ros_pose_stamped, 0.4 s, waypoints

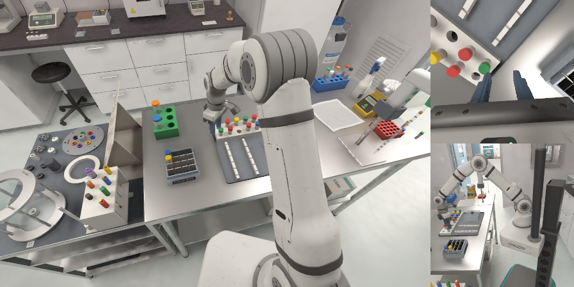R 556 294 96, -1 0 -100, -95 31 1, 37. Base. Head 13 51. Camera -2 167 700, 61 14 -78, 23 -97 0
pose: {position: {x: 0.5557, y: 0.2939, z: 0.0962}, orientation: {x: 0.586, y: -0.810, z: -0.003, w: 0.001}}
gripper: {position: 0.0373}
base: {forward: 0.0000, left: 0.0000, turn_left: 0.000}
head: {pan: 0.227, tilt: 0.890}

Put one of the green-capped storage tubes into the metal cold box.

pose: {position: {x: 0.5842, y: 0.2714, z: 0.0946}, orientation: {x: 0.585, y: -0.811, z: 0.000, w: 0.002}}
base: {forward: 0.0002, left: 0.0000, turn_left: 0.000}
